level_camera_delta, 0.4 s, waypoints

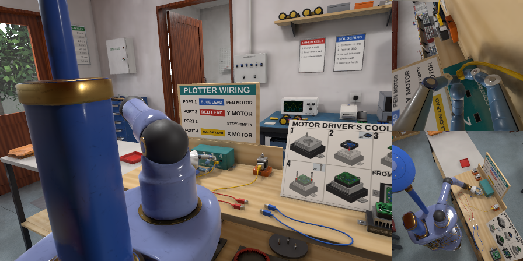R 65 429 1122, 95 16 27, -30 65 69, 13, tips 0 -3 140, 18 10 146, 18 -10 95. Base. Camera 485, -1 24 97, 100 6 0

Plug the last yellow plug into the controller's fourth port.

R510501500500501498487t500511492i479487488m500500500 B500500500
